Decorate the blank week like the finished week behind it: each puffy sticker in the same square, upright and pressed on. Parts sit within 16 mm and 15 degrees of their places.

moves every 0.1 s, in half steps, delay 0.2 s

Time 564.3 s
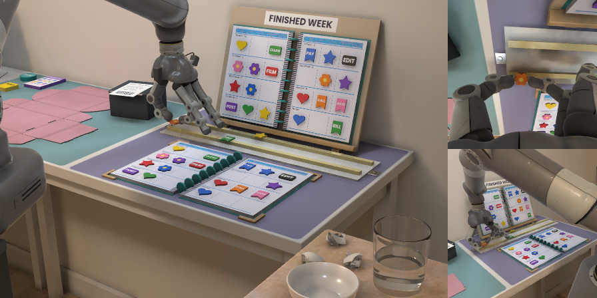C521 R466637655501600499581498441024t500473658i530616665m500520660r470616664e392530602

R545486419r500499500
R547496413i500498501r500499500e519478479
R548500411498500499500e520480482
R548500411i500496503
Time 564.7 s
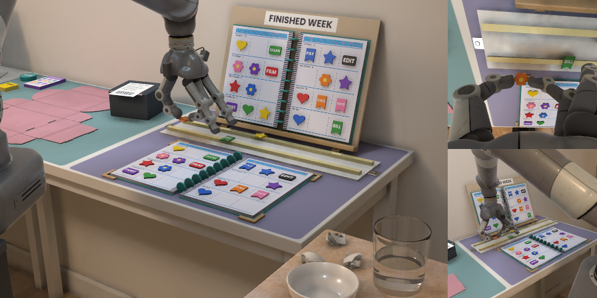C521 R476634639501600500581499441024t500473658i530616664m500521660r470611667e396523596

R548500409i500496503
R549500412
R549498412
R548500411
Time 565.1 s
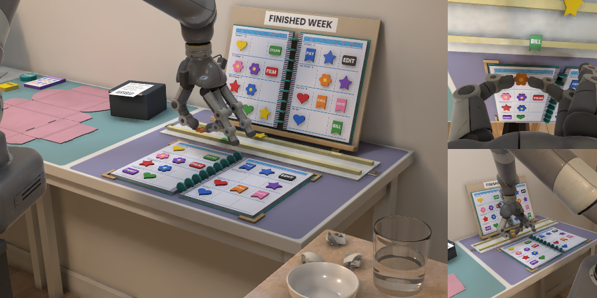C521 R487634619502600499581498441024t500473658i530612667m500521660r470610668e403519591

R548500409
R548500411
R548500411
R548500411
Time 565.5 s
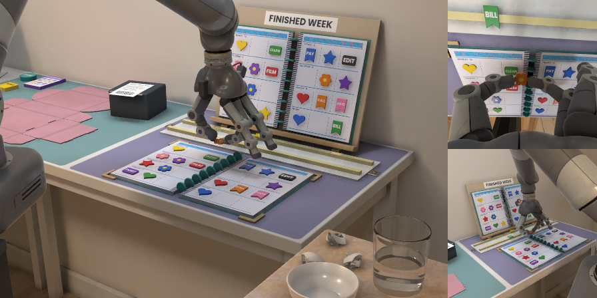C521 R498634599502600499581498442024t500473658i530611668m500521660r470610668e412516585

R548504411
R546512415
R536530437
R522542461
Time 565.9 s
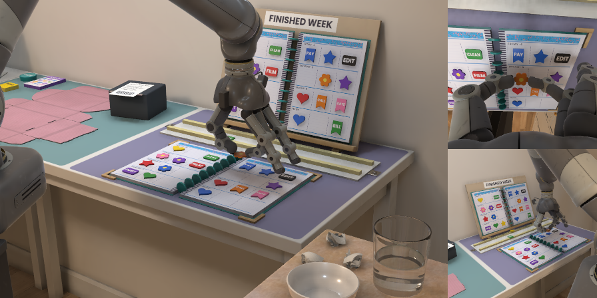C521 R508635580502600499581498441024t500473658i530611668m500521660r470610668e422516580

R509538482
R503526493499500497500
R500514500
R499504502
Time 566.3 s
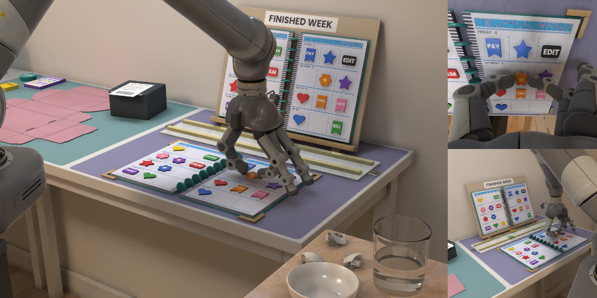C521 R512643574502600499581498441024t500473658i530611668m500521660r470610668e428519580

hold
hold
R500502500t500501500m500498499
R500506500t500499500m500499500
Rt500498500m500502500
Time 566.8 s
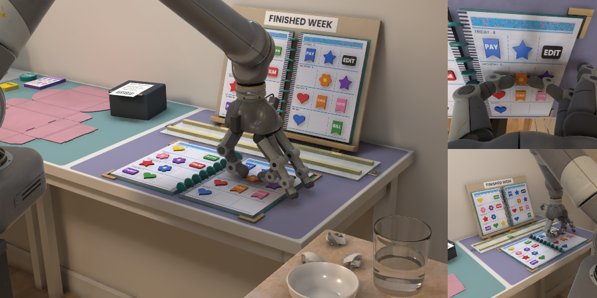C521 R512644574502600499581497441024t500473658i530611668m500521660r470610668e428520580

Rt500497500m500503500
Rt500494500i500502498m500508500r500503498
R500498500t500496500i500508494m500508500r500508494
R501490498497500497500i500511492r500510493
